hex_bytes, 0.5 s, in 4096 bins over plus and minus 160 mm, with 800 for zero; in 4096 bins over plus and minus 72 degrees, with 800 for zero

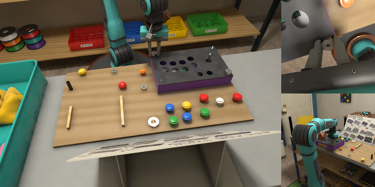R 31 521 693, 0 100 1, -100 0 3, 24. Camera 610, -4 75 66, 100 6 0

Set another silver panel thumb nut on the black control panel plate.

7FA7FC8028007F8E8EE6E
